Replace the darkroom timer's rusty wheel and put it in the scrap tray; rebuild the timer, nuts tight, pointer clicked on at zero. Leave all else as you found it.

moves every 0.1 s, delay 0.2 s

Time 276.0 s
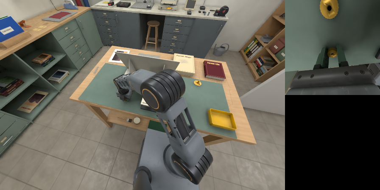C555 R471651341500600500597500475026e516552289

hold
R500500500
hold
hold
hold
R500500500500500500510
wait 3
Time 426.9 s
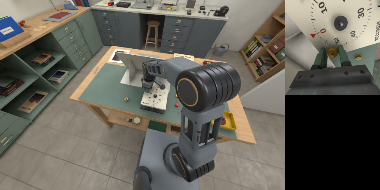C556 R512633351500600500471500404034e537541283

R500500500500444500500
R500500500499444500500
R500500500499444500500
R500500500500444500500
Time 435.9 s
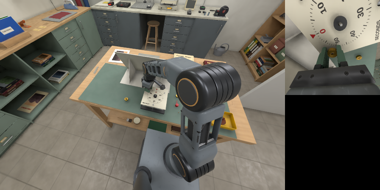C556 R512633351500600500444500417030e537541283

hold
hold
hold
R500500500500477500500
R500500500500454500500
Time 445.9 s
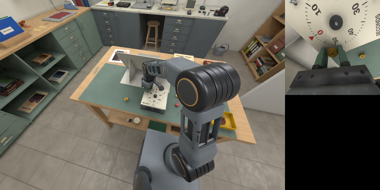C556 R512633351500600500442500419035e537541283

hold
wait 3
R500500500500477500500
R500500500499454500500
R500500500499445500500
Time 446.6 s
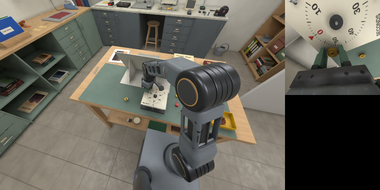C556 R511633352500600500453500412034e537541283

R500500500500444500500
R500500500500444500500
R500500500500444500500
R500500500499444500500
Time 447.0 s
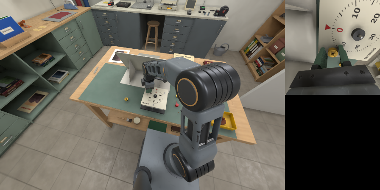C555 R511633352500600500532500405034e537541283

R501500500499443500500
R501500500500444500500
R500500500500444500500
R500500500500444500500
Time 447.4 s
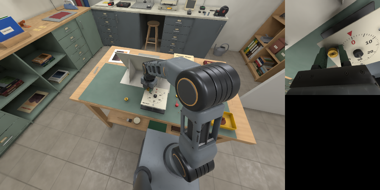C556 R512633352500600500592500460034e537541283

R500500500500444500500
R500500500500444500500
R500499500500444499500
R500500500500444499500
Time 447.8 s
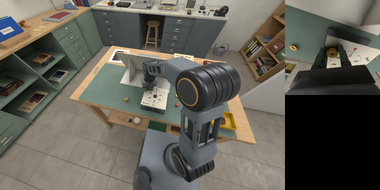C555 R512633352500600500592500540034e537541283

R500500500500444500500
R500500500499444500500
R500500500500446500487
R500500500500458500500
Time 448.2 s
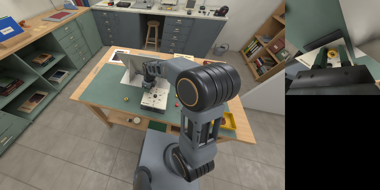C555 R512633352500600500533500594034e537541283

R500500499500474500500
R500500500500488500500
R500500500500500500500
R500500500500521500500
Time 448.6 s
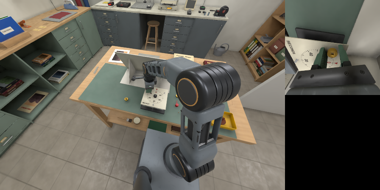C556 R511633351500600500489500599027e537541283

R500500500500541500500
R500500500500550500500
R500500500500552500500
R500500500500553500500
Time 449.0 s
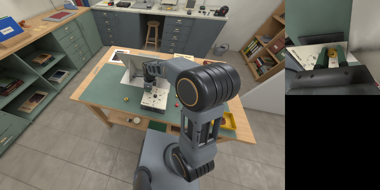C556 R511633351500600500538500593026e537541283

R500500500500553500500
R500500500500552500500
R500500500500552500500
R500500500501552500500
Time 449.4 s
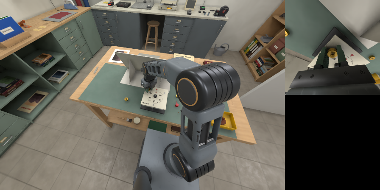C556 R512633351500600500588500548026e537541283

R500500500501552500500
R500500500500552500500
R500500500500552500500
R499500500500553500500
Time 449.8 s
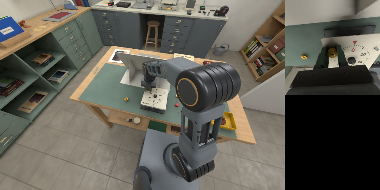C556 R512633352500600500594500465026e537541283

R499500500500553500500
R499500500500553500500
R499500500501552500500
R499500500501552500500
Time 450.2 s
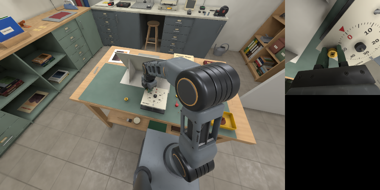C555 R512633351500600500542500409026e537541283

R499500500501553501500
R499500500501552501500
R499500501500549500510
R499500501500532500508
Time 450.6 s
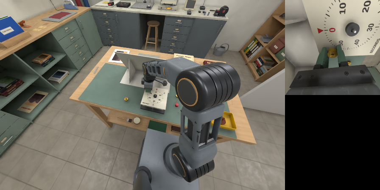C555 R512633351500600500467500406025e537541283

hold
hold
hold
hold
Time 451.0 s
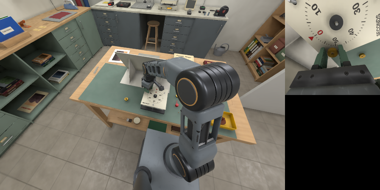C556 R511633352500600500442500418033e537541283

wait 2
R500499500500477500500
R500499500500454500500
R500500500500445500500
R500500499500445500500
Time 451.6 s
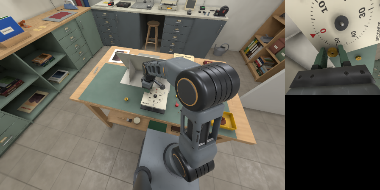C556 R511633352500600500472500404033e537541283

R500500500500444500500
R500500500500443500500
R501500500499444500500
R501500500499444499500
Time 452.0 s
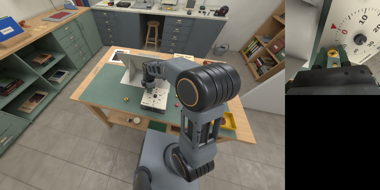C556 R511633351500600500551500414033e537541283

R500500500500444500500
R499500500500443500500
R500500500500443500500
R500500500500444500500
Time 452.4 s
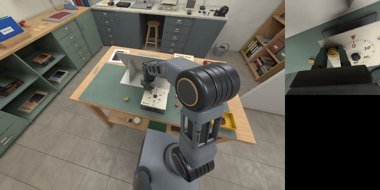C556 R511633351500600500598500480033e537541283

R501500500500444500500
R500500500500444500500
R500500500500444499500
R500500500500445499500
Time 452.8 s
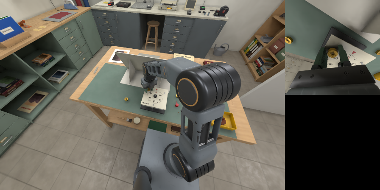C555 R512633351500600500581500559033e537541283

R500500500500444500500
R500500500499446500486
R500500500500459500500
R500500500500474500500
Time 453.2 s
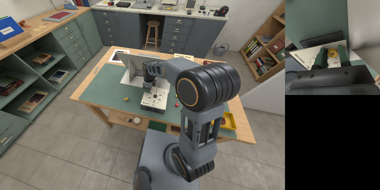C555 R511633351500600500513500599033e537541283

R500499500500488500500
R501499500500496500500
hold
hold
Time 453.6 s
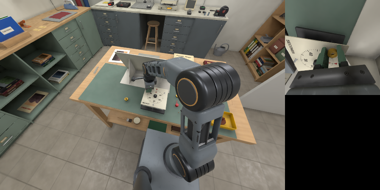C556 R511633351500600500489500599026e537541283

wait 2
R500499500500523500500
R500499500500546500500
R500499500500556500500
R501499500500557500500
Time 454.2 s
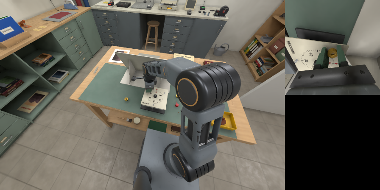C556 R511634351500600500511500599026e537541283

R501499500500556500500
R500499500500556500500
R500499500500556500500
R500499500500556500500
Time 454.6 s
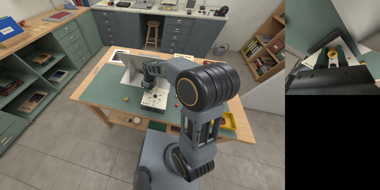C556 R512634351500600500581500559026e537541283

R500499499501556500500
R500499499501555500500
R500499499500547500500
R499499499500540500500
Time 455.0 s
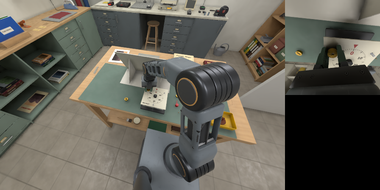C556 R512634351500600500598500481026e537541283

R499499500500536500500
R499499500500534500500
R500500500500526501500
R499500500500517501500
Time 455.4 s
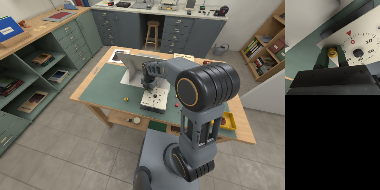C555 R512634351500600500571500430026e537541283

R500500500500512500500
R500500501500511500500
R500500501500512500500
R500500500501512500500
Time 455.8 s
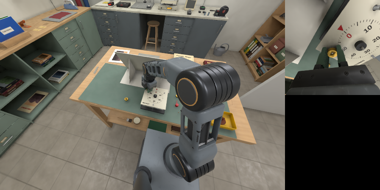C555 R512634351500600500551500414024e537541283

R500500500501512500500
R500500500500499500500
hold
hold
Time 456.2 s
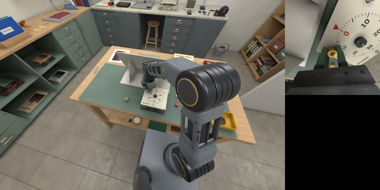C556 R512634351500600500538500408024e537541283

hold
hold
R500500500500499500512
hold
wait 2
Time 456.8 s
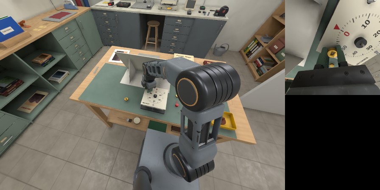C556 R512634351500600500543500409024e537541283

hold
hold
R500499500
R500491500500498500500
R497483500500496500500
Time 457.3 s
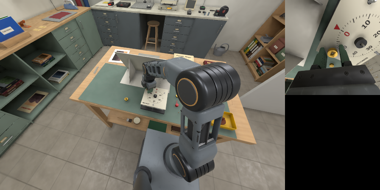C556 R512633351500600500543500410036e537541283

R489482497500493500500
R478486494500489500500
R467496492500482500500
R459507490500476500500
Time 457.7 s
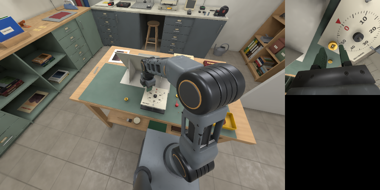C556 R507627350500600500552500415036e537540280

R456517489500472500500
R456521488500470500500
R458523489500471500500
R459525490499473500500
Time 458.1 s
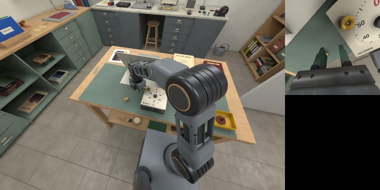C555 R489632345500600500581500441036e529542282

R464525491500478501500
R471523492500483501500
R482518495500490501500
R490513498500495500500
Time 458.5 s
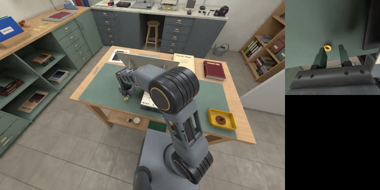C555 R474643341500600500596500472036e519548286

R496507499
R499503500
R501501500
hold
